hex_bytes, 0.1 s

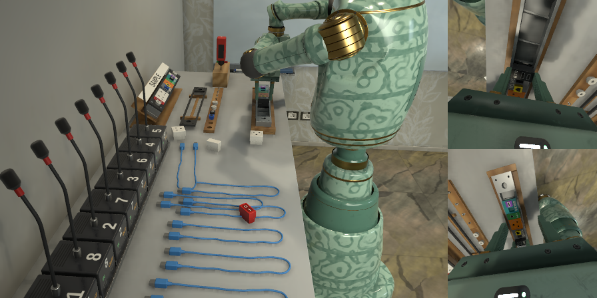R 216 502 1722, -1 100 -1, 100 0 -7, 63. L 168 598 1585, 0 100 3, -100 0 7, 44. Base. Camera 1474, 1 47 88, 100 -1 0

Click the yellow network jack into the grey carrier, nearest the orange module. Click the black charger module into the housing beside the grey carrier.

8008008008008008006DF7FB7FD833800800800B16800800800
